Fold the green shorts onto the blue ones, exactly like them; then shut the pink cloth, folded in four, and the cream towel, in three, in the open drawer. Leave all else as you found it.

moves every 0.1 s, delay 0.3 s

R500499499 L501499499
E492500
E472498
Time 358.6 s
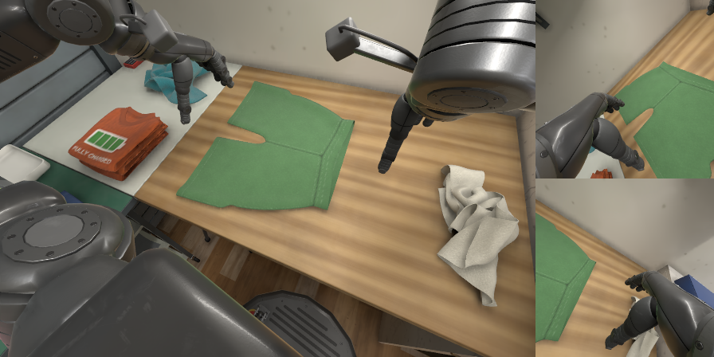C556 R546567308500600500557500582096t515488623i521606624m504606625r487607622l472604602e600516246 L467563336500600500443500418096t515512623i521394624m504394625r487393622l472396602e381532290 E535550

R501499499 E442496
E409494
E378493
E356492
E342491
E339490
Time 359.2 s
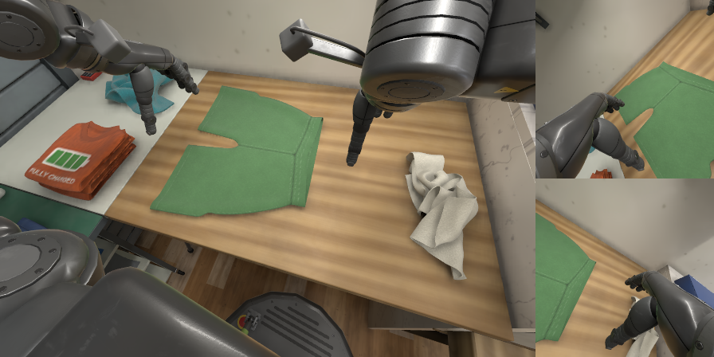C557 R519567317500600500529500596096t515488623i521606624m504606625r487607622l472604602e589515275 L435563320500600500471500404096t515512623i521394624m504394625r487393622l472396602e367532250 E517549

E345491
E362492
E388494
E421495
hold
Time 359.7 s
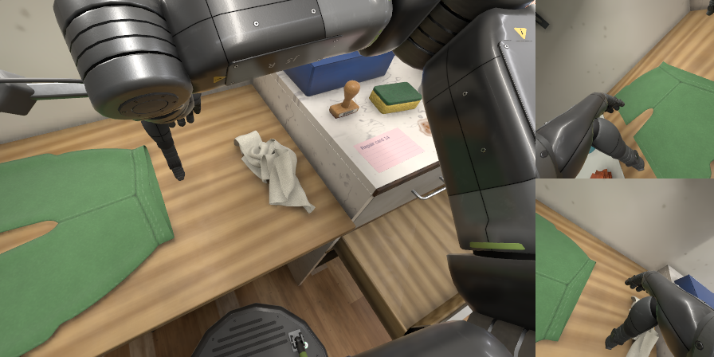C553 R448568302500600500452500588096t515488623i521606624m504606625r487607622l472604602e528517322 L387565244500600500548500412096t515512623i521394624m504394625r487393622l472396602e390533146 E471546

hold
hold
hold
hold
hold
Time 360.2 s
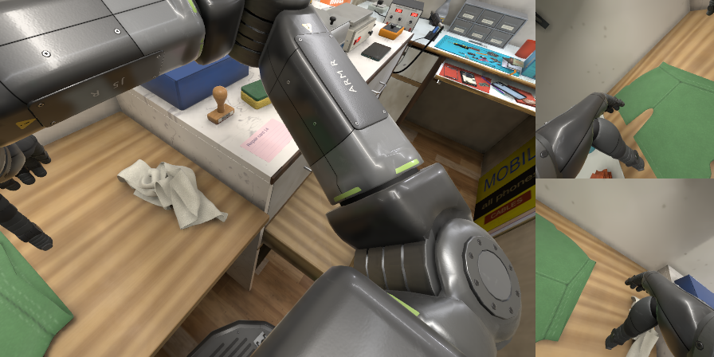C550 R429569284500600500430500572096t515488623i521606624m504606625r487607622l472604602e501518326 L386566213500600500570500428096t515512623i521394624m504394625r487393622l472396602e415534119 E455545

hold
E503500
E516500
E538500
E566500
E594500
E620500
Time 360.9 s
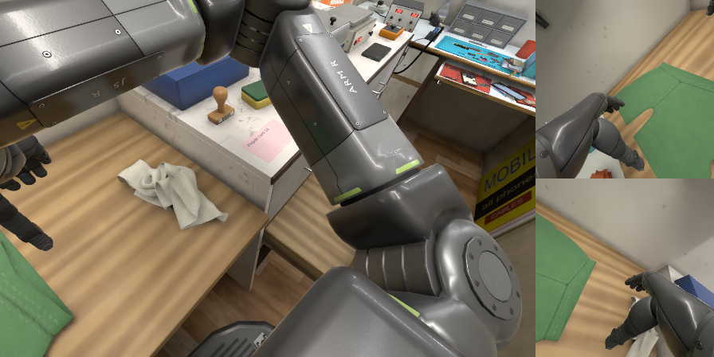C551 R432569288500600500434500575096t515488623i521606624m504606625r487607622l472604602e505518326 L386565218500600500566500425096t515512623i521394624m504394625r487393622l472396602e410534123 E458545

E643500
E661500
E673500
E681500
E683500
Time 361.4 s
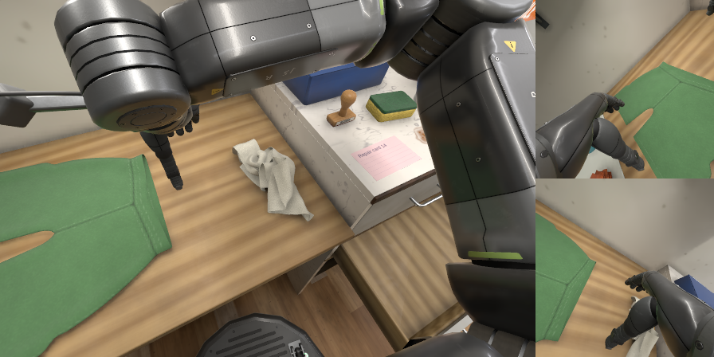C553 R481568315500600500488500599096t515488623i521606624m504606625r487607622l472604602e562517305 L403565285500600500512500401096t515512623i521394624m504394625r487393622l472396602e368533193 E493545

E678500
E668500
E652500
E632500
E607500
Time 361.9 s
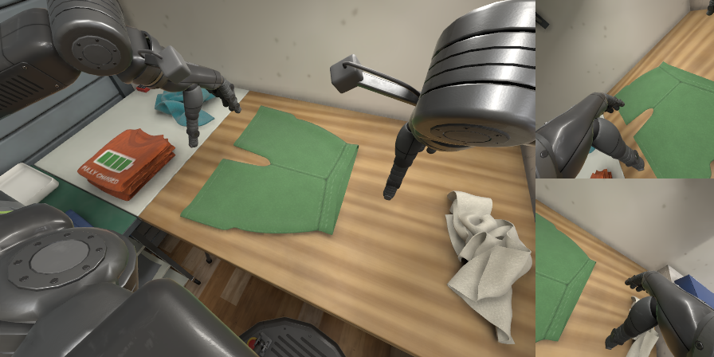C550 R561569296500600500572500569096t515488623i521606624m504606625r487607622l472604602e602518224 L490566339500600500428500431096t515512623i521394624m504394625r487393622l472396602e396535311 E546545

E579500
E549500
hold
hold
hold
